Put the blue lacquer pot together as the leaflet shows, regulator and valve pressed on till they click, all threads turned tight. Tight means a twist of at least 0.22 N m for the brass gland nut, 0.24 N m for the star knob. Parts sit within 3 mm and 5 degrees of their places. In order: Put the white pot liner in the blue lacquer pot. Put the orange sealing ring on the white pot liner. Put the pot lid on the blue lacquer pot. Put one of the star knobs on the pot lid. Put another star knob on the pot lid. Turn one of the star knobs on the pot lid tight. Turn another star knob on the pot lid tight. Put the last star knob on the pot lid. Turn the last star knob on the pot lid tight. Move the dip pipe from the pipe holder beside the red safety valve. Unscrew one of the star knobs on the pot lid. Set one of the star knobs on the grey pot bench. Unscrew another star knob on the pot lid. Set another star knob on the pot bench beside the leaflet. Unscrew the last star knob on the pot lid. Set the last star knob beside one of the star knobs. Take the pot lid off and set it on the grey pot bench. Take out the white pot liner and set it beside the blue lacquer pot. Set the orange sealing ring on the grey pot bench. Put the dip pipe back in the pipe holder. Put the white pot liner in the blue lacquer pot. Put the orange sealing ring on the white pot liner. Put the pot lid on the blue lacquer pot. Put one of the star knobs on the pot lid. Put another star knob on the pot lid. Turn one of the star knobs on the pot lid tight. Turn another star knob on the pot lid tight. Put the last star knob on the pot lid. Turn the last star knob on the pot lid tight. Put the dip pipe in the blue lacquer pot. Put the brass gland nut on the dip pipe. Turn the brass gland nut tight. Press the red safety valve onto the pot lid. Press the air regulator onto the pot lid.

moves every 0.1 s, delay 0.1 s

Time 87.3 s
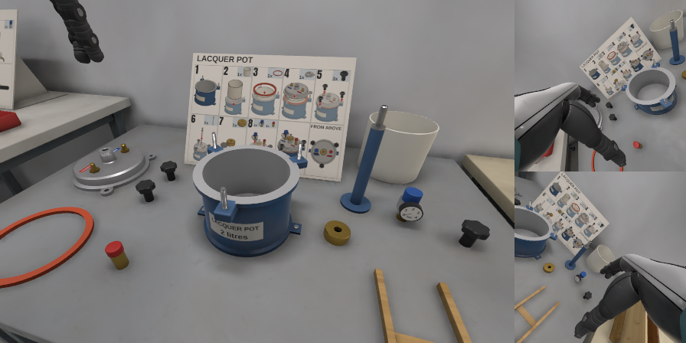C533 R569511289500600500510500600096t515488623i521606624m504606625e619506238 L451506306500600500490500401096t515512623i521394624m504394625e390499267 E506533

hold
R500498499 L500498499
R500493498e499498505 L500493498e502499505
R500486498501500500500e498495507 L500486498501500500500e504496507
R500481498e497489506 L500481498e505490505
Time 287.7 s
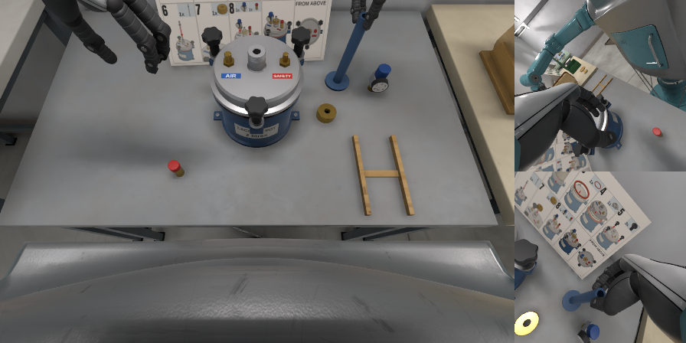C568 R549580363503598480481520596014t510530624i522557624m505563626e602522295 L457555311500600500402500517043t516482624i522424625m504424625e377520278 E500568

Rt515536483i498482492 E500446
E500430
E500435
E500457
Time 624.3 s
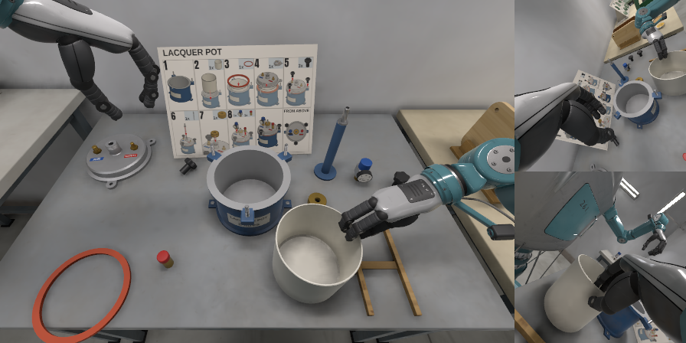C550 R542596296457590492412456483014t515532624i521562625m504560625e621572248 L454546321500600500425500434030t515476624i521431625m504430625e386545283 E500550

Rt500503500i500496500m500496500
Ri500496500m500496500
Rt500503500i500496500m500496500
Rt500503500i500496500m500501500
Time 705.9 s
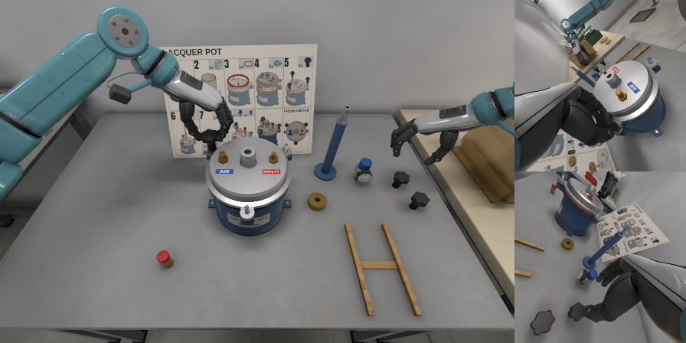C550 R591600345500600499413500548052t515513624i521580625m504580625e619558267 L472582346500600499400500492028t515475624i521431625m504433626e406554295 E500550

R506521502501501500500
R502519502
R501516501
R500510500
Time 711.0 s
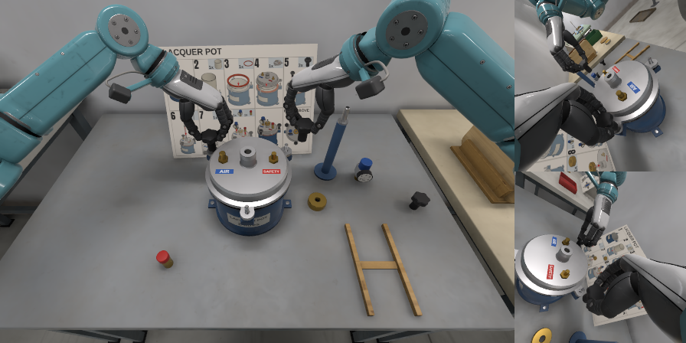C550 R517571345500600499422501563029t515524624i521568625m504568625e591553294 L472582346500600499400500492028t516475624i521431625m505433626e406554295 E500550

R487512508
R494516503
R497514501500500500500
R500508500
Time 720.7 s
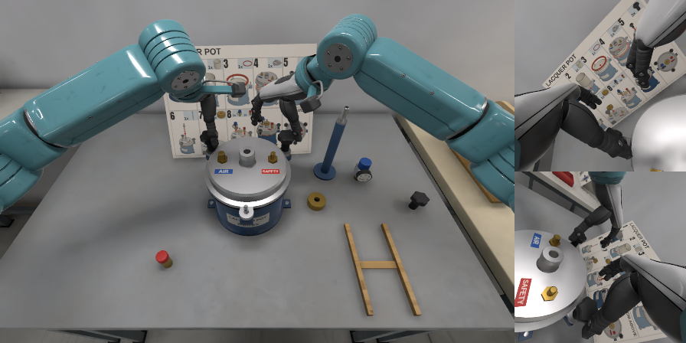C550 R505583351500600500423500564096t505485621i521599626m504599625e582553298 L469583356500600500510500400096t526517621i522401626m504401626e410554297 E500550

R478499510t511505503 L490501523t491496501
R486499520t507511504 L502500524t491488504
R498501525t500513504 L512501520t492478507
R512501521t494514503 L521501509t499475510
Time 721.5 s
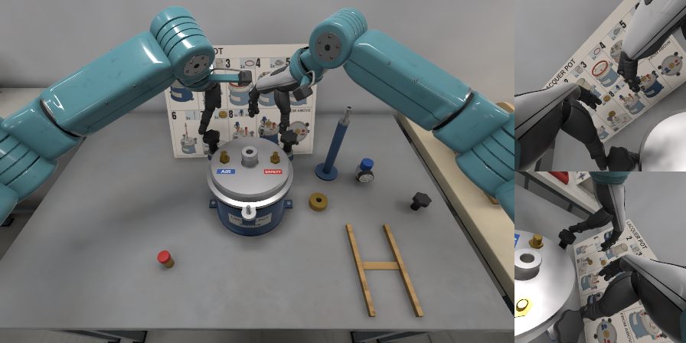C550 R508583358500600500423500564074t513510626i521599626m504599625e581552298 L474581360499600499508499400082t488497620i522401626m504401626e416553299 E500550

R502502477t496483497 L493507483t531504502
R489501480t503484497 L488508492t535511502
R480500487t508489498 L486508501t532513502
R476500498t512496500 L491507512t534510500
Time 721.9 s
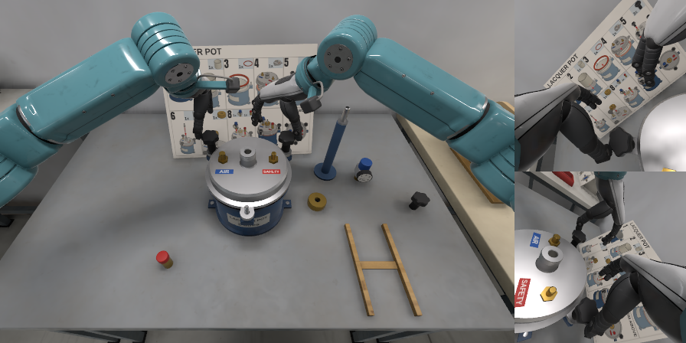C550 R506583351500600500423500564096t502487620i521599626m504599625e583553298 L468582357499600499508499400086t509502622i522401626m504401626e409554296 E500550

R477500508t515503503 L497504519t529505499
R483499510t511510504 L502503516t526501499
R494500508t503513504 L505503509t524499499
Rt499512503 Lt521499499
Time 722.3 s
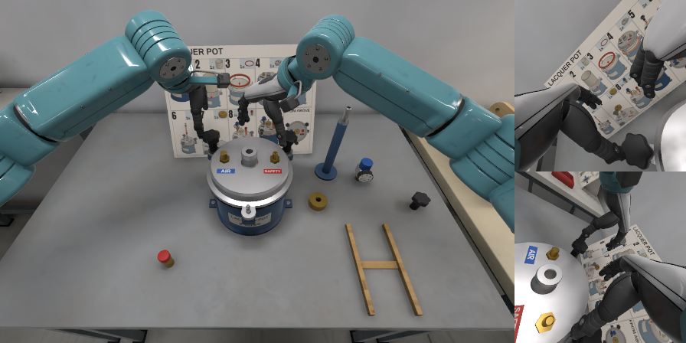C550 R500583353500600500423500564092t521492624i521599626m504599625e578553299 L465583362500600499508499400091t520507623i522401626m504401626e410553296 E500550

Rt497509502 Lt520500499
Rt495506501 Lt519500499
Rt495503501 Lt518501499
R502500501t495501500 Lt517500499
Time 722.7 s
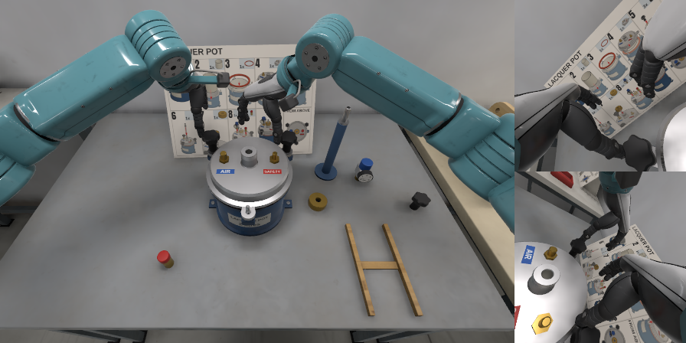C550 R500583353500600500423500564086t519498625i521599626m504599625e577553300 L465583362500600499508499400090t519506624i522401626m504401626e410553296 E500550

Rt494499500 Lt516500499
R503500502 Lt516501499
Rt493498499 Lt515501499
Rt492497498
Rt491496498 Lt514501499
L503503501
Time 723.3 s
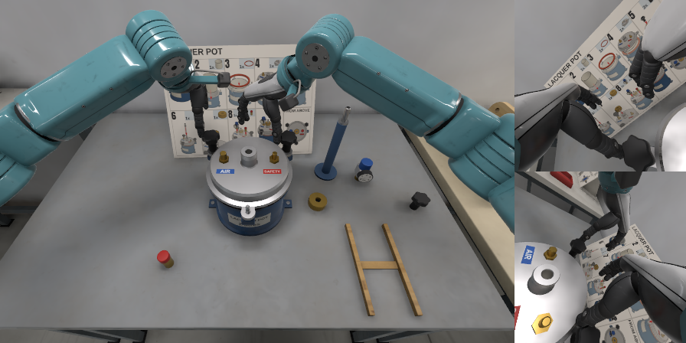C550 R500583353500600500423500564086t519498625i521599626m504599625e577553300 L466583362500600499508499400090t518505625i522401626m504401626e410553297 E500550

Rt490495498 L499502503t513501499
Rt489494498 L497501503
Lt509500500
Rt488493498 L508500503t506499501
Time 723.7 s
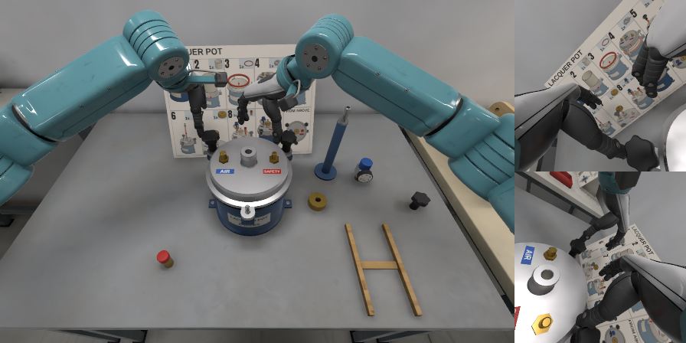C550 R499583353499600500423500564086t518498625i521599626m504599625e577553300 L464583363500600499508499400092t523508624i522401626m504401626e409553296 E500550

Rt487492497 L521500506t504498501
L530501504t504498501
Rt487492497 L531501497t507500500
L523501487t504505498
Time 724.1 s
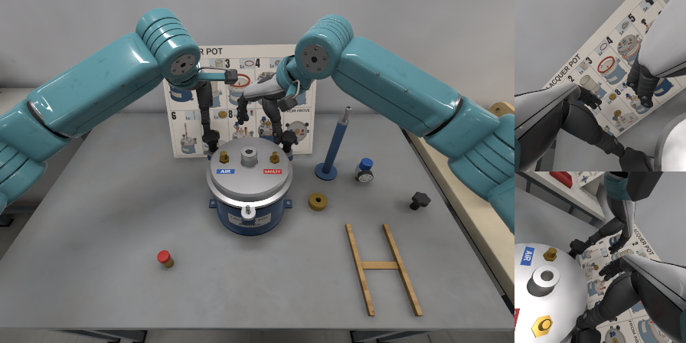C550 R499583353499600500424500564088t518497625i521599626m504599625e577553299 L472583364500600499508499400085t522501626i522401626m504401626e417553299 E500550

Rt486491496 L511500481t502505498e499499500
Rt485490495 L500501481t493502499e490501496
L490501484t491501500e484503494
Rt485490495 L483501491
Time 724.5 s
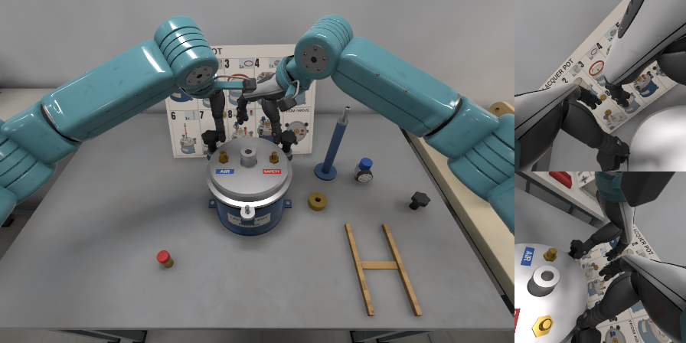C550 R499583353499600500424499565087t517497625i521599626m504599625e577553300 L474583356501600500509500400091t523507624i522401626m504401626e414554298 E500550

Rt485489495 L478501501t490499500
L480501512t489495501
Rt485488495 L488501521t488490502
Rt486488495 L500500524t494487503
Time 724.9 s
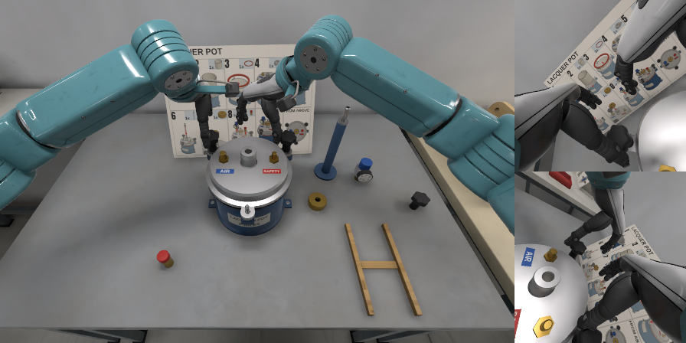C550 R499583353499600500424499565088t516497625i521599626m504599625e577553300 L467583358500600500509500400096t513514622i522401626m504401626e410554296 E500550

Rt486488495 L513500520t500488502
R506500502t485488495 L520500511t503492501
L523500500t505497501
L519500489t507502500
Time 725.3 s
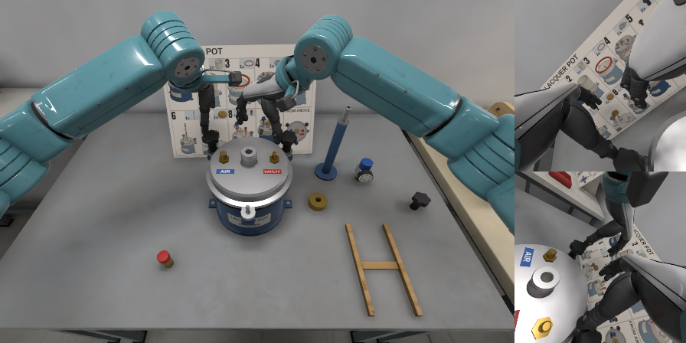C550 R499583353499600500424499565090t516495625i521599626m504599625e577553299 L472583364500600499509499400082t509498625i522401626m504401626e417553299 E500550

Rt484489494 L512500481t506506500
L506501481t506511499
Rt483489494 L502502488t502519498
Lt497518497
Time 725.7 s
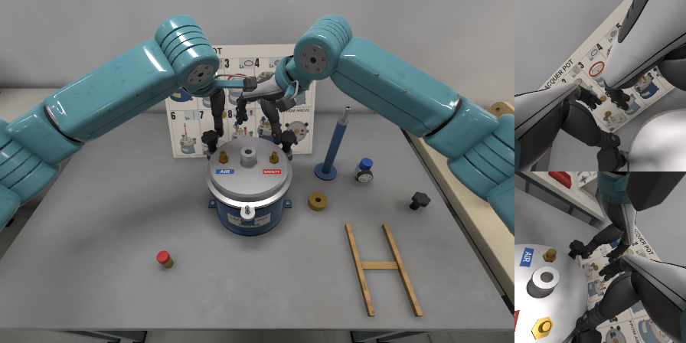C550 R499583353499600500424499565089t516495625i521599626m504599625e577553299 L476583358501600500509500400080t520495626i522401626m504401626e416554298 E500550

Lt495514497
Lt494510497
Lt493506498
Rt483488493 L496500497
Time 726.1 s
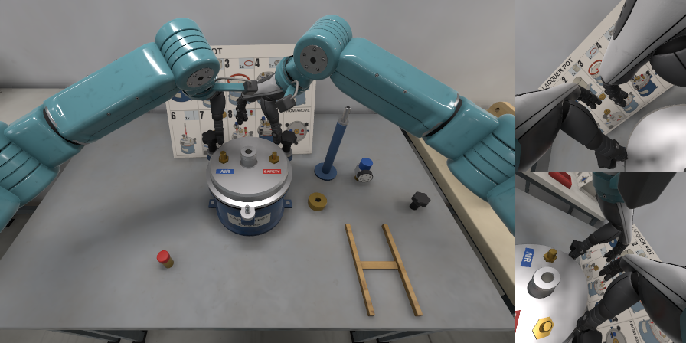C550 R499583353499600500424499565089t516495625i521599626m504599625e577553300 L476583358500600500509500400096t517512623i522401626m504401626e416555298 E500550

L489500492t495499500
L482500493t495497501e481499493
L478500501t494495501e481497493
Rt483489494 L482501511t495493502
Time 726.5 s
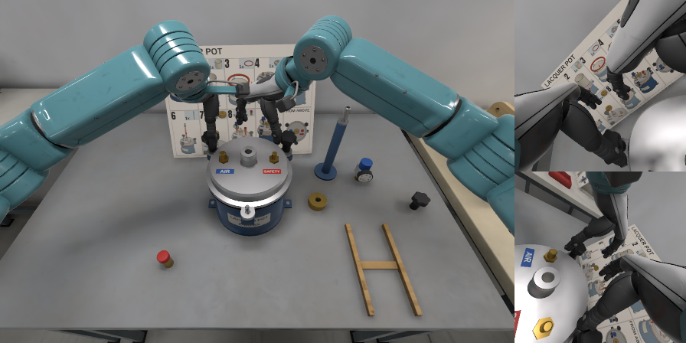C550 R499584353499600500424499565089t515495624i521599626m504599625e577553300 L471583355500600500509500400096t516515622i522401626m504401626e410554296 E500550

L490501519t496491502
L502501521t500491502
L513500519t503492502
Rt485490494 L515500512t505494501
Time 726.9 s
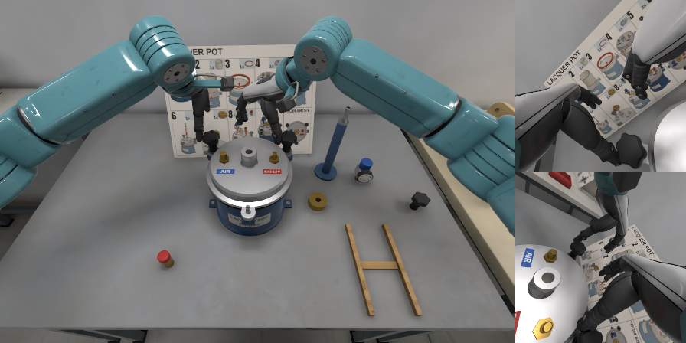C550 R499584353499600500424499565090t515494624i521599626m504599625e577553300 L469584363500600499509499400088t508504624i522401626m504401626e413553298 E500550

L511500505t507498501
Rt486489494 Lt507500500
Rt488488494 Lt505503500
Rt491488494 Lt503504500
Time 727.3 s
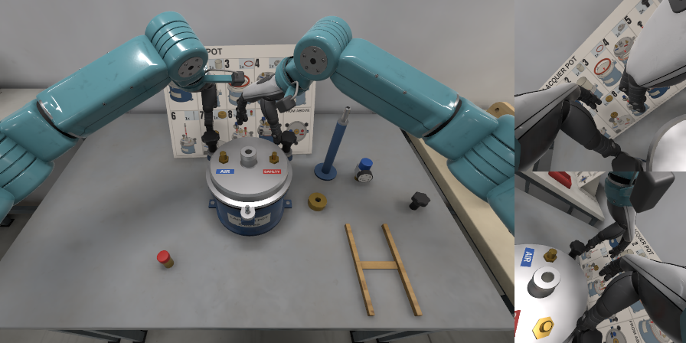C550 R499584353499600500424499565089t516495624i521599626m504599625e577553299 L471583365500600500509500400085t515501625i522401626m504401626e415553298 E500550

Rt489488494 L505500498t502505500
Rt494488495 L514500494t501505499
Rt491488495 L517500487t501506499
Rt492488495 L513500480t501509498
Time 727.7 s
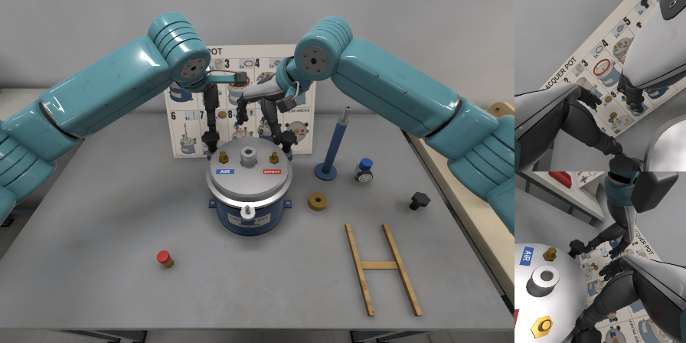C550 R499584353499600500424499565090t519494623i521599626m504599625e577553299 L474583363500600500509500400082t515498626i522401626m504401626e417554299 E500550

L506501480t500513497
L500501489t496513497
Lt495510497
L500500500t495505498
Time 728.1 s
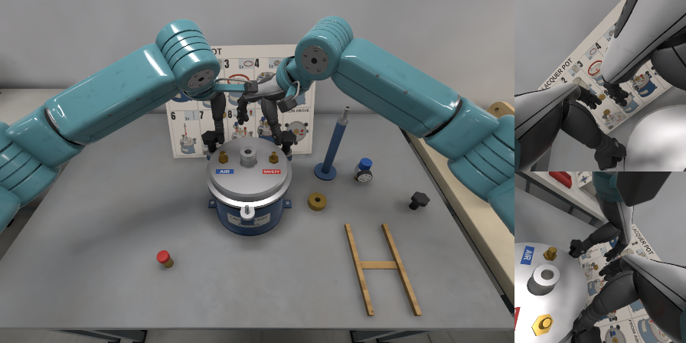C550 R499584353499600500424499565094t520490622i521599626m504599625e577553299 L476584358500600500509500400094t519510624i522401626m504401626e416555298 E500550

Lt495501499
Lt495499500
Rt490494497 Lt496498500
Lt496497501
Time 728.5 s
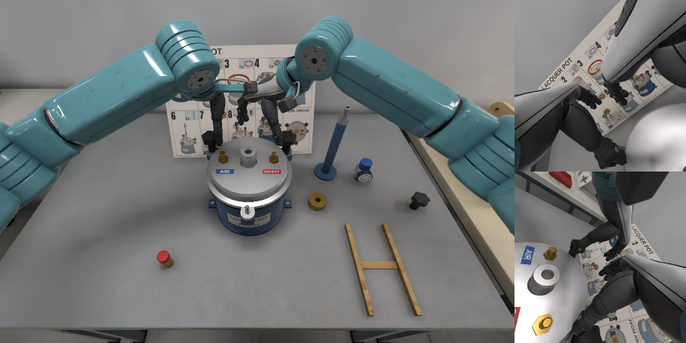C550 R499584353499600500424499565096t521488622i521599626m504599625e577553299 L476584358500600500509500400096t516511623i522401626m504401626e416555298 E500550

R502497501t492504501i500497500m500496500 L501498500t498492501i500502500m500503500
R498493500t494513502i500491500m500490500 L505494498t499485501i500508499m500509499
R495489498500498499500t494516502i500489500m500488500 L508489496500499500500t499484501i500510500m500511500
R499488497500495499500t496514501i500489500m500488500 L504488495500497500500t499486501i500510500m500512500
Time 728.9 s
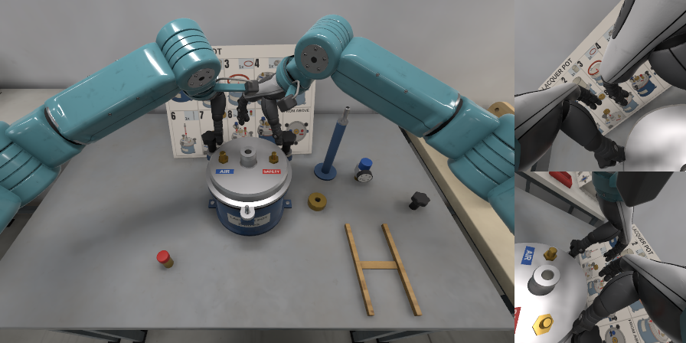C550 R499582353500600500424500564082t518495624i521593626m504592625e576552300 L477582357500600500510500400080t516502624i521407626m504406625e417554299 E500550

R506490496500492500500t499510500i500489500m500488500 L500491494500494500500t500487500i500512500m500512500
R512494495500491500500t500510500i500489500m500490500 L497495493500491500500t500488500i500511500m500511500e501495502
R515498495500490500500t500511500i500496500m500495500 L496498492500490500500i500505500m500505500
R515500495500489500500t500504500i500496500m500497500 L495499492500489500500t500497500i500504500m500504500
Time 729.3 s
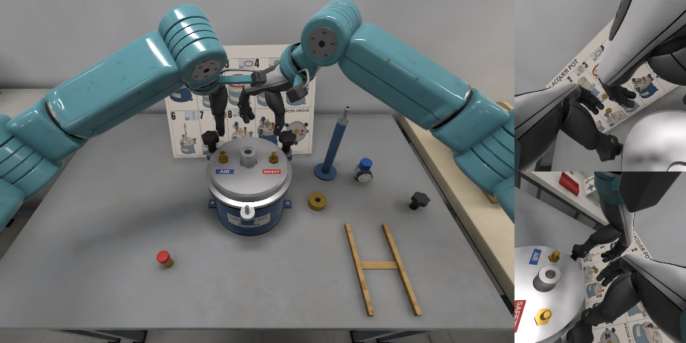C550 R501578351500600500417500556054t515510624i521579626m504579625e580551299 L477579354500600500520500402051t515486624i521420626m505421625e418552300 E500550

R515500495500489500500t500503500 L495500491500489500500t500501500i500501500m500501500
R515500494499489500500t500499500m500499500e511498496 L496500491500489500500t500497499i500505499m500503499
R515499495499489500500t500506499i500496499m500498499 L496500492500489500500t500499500i500501500m500501500e501494501
R515499495500489500500t500503500i500499500m500499500 L495499492499490501500t500494500i500504500m500502500e499488502
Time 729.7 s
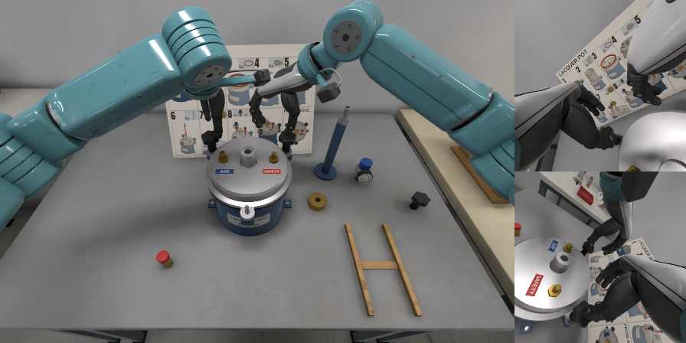C550 R508578349500600500409500541048t515514624i521577626m504577625e584551297 L475579351501600500535500406045t515483624i521424625m505423625e419552300 E500550

R514501495500490500500t500505500i500497500m500498500 L494500492499490501500t500500501i500499500m499500500e498488502
R513503495500491500500t500500501i500502500m500501500 L495502493500490500500t500501500e499493501
R510506496500492500500t500499500m500501500 L497506494500492500500m500499500e499496501
R506511498499495499500i500502500 L499511496e498496500
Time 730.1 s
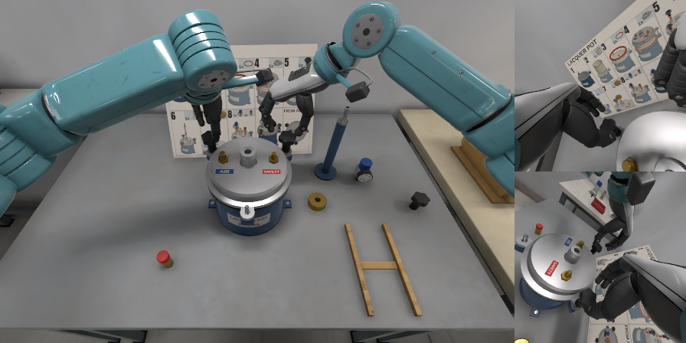C550 R514579347499600501404499528043t515518625i521576625m504576625e588552296 L473579347500600500548500412044t515482625i521424625m504424625e418548300 E500550

R503513500499496499500 L500513498500496500500e500494501
R500508500500491500500 L500508500500490500500e505491502
R500503500500481500500 L500502500500486500500e510489504
R500500500500469500500 L500500500500489500500
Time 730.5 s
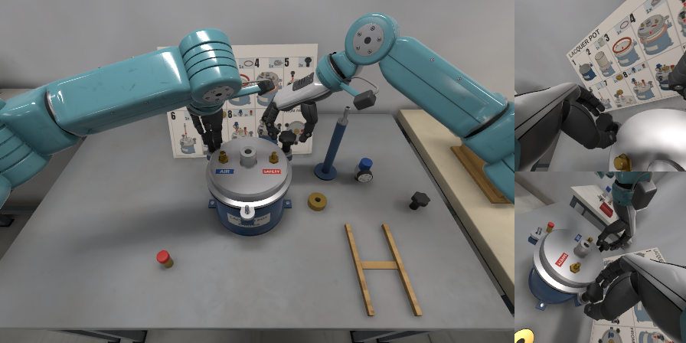C550 R515583346500600500401500516045t515517624i521577625m504577625e586554296 L473583347500600500558500418045t515483624i521423625m504423625e420545301 E500550

R500500500500460500500 L499500500499494500500e504493502
R500500500500455500500 L499500501499497500500
R500500500500455499500 L500499500500499500500
R500500500501457499500
